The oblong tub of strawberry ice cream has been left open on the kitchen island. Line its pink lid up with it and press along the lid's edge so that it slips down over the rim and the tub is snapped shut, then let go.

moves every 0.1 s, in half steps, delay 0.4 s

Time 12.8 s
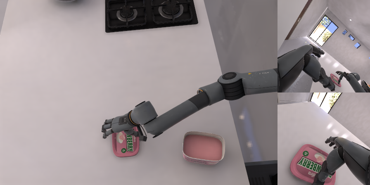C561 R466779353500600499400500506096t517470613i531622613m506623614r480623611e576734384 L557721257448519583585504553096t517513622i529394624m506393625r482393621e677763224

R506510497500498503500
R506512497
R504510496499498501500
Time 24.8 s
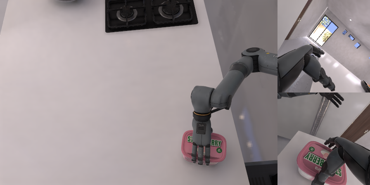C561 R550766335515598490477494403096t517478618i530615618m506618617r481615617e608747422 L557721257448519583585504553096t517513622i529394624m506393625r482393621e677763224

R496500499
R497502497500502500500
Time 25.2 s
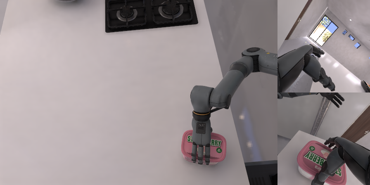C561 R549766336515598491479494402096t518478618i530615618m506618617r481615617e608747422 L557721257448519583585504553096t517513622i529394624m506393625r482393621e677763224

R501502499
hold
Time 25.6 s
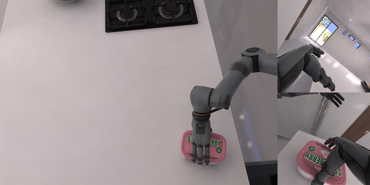C561 R550766335515598491479494402096t517478618i530615618m506618617r481615617e608747422 L557721257448519583585504553096t517513622i529394624m506393625r482393621e676763224

Rt499500500i500501499m500501500r500501499
R500496500t500496498i500504498m500503499r500504497
R500480500t500495497i501505497m500504498
R497466500497498497500t500495497i500498502m500497502r501495503
R491462503496492487500i499490506m500490506r501488506
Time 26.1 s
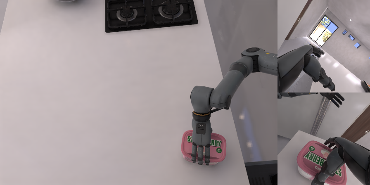C561 R550766335515598491479494402096t517477617i530616617m506618617r481615616e608747422 L557721257448519583585504553096t517513622i529394624m506393625r482393621e676763224

R483464506495486477500i499488507m500488507r501488506
R473476507492480469500i499488506m500488505r501489503
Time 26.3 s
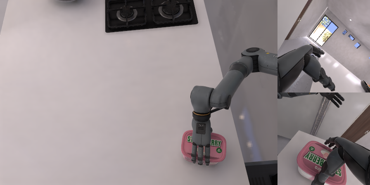C561 R550763335515598491479494402096t517474616i531619615m506621616r481618615e607747422 L557721257448519583585504553096t517513622i529394624m506393625r482393621e677763224

R470488507489476463500i499489504m500489503r501490501
R472492508490476462500i499490502m500490501r501488500
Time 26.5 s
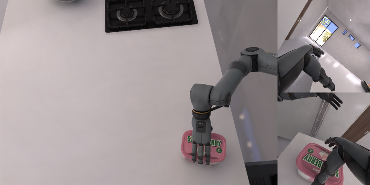C561 R549759336522597490482493402096t517472615i530612620m506614621r482609619e604745421 L558721257448519583585504553096t517513622i529394624m506393625r482393621e677763224

R472492508490476462500i499492501m500489501r501489500
R473492507489476463500i499490500m500488500r500495500e447474449
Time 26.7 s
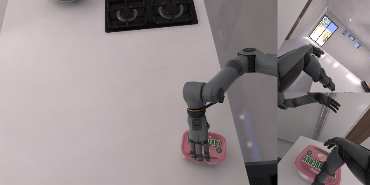C561 R546757336535593488490492401096t517472615i529605623m506606624r482602621e599744418 L557721257448519583585504553096t517513622i529394624m506393625r482393621e677763224

R477494505489478466500t500510505i500495501m500498500r500500499e449462457
R480496505493482473500t500502501i500501500m500500499r500499500e459460467
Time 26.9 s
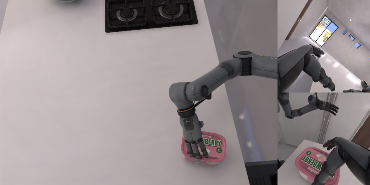C561 R544756337549587489498489401096t517472615i528598625m506600624r483595621e593742412 L557721257448519583585504553096t517513622i529394624m506393625r482393621e677763224

R487498504496488482500t500505502i500497500m500497500r500498500e470468476
R494498503t500507503i500498499e483482489
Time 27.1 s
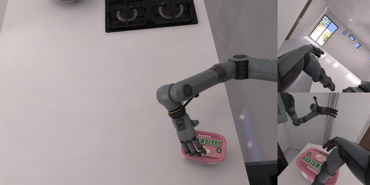C561 R542755338559580490503485401096t517471614i528594625m506594625r483591621e587740407 L557721257448519583585504553096t517513622i529394624m506393625r482393621e677764224

R499498501500498497500i500497499
R500500500500500500500t500505502i500499500r500499500
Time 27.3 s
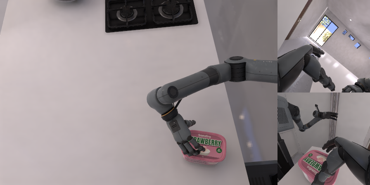C561 R540754339569572492510481402096t517476617i528593625m506594624r483591621e583735403 L557721257448519583585504553096t517513622i529394624m506393625r482393621e677764224

hold
Rt500498499i500498500
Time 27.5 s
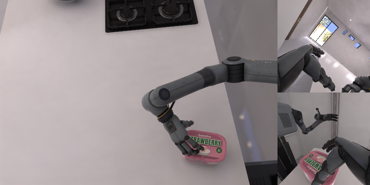C561 R539754339571570493510480403094t517480618i528590625m506590625r484590621e581733402 L557721257448519583585504553096t517513622i529394624m506393625r482393621e677763223

Rt500503502i499489500m500495500
R501500501t500488495i500500499m500500499
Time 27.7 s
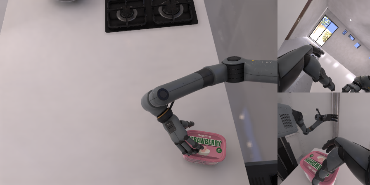C561 R539754339571570493511480403091t517483620i527590625m506589625r484590621e581733401 L557721257448519583585504553096t517513622i529394624m506393625r482393621e677763224

Rt500495497i500503500m500501500
R500504500t500502500
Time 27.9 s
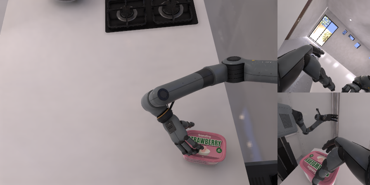C561 R539754339571570493511480403090t517482619i527589625m506589625r484589621e581733401 L557721257448519583585504553096t517513622i529394624m506393625r482393621e676763224

R499510499501500501500t500513505e501494504
R499512499t500506502e501490507
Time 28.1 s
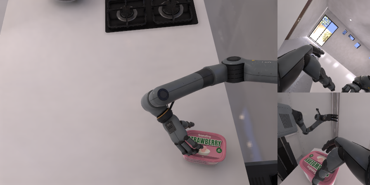C561 R539754339571570493511480403087t517482620i527583625m506587624r484589621e581733401 L557721257448519583585504553096t517513622i529394624m506393625r482393621e676763224

R500510500t500504502e499488507
R501510501t500506502e500496503
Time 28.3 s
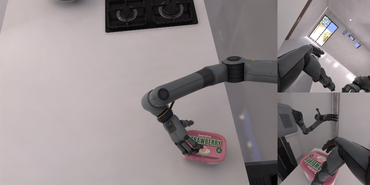C561 R539754339571570493510480403095t517478618i527589625m506589625r484589621e581733401 L557721257448519583585504553096t517513622i529394624m506393625r482393621e676763224

R501512501t500511503
R500512500t500510502
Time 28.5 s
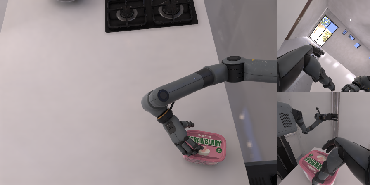C561 R539756339570571494511481402087t517486621i527589625m506589625r484589621e581732402 L557721257448519583585504553096t517513622i529394624m506393625r482393621e677763224

R500512500t500509501
R500512500t500505500
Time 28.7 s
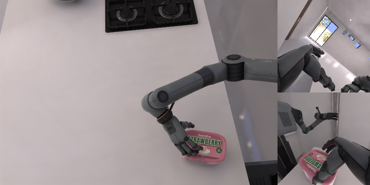C561 R539757339570571493511480403083t517489622i527589625m506589625r484589621e581731402 L557721257448519583585504553096t517513622i529394624m506393625r482393621e677763224

R500512500t500504500
R500514500t500503500
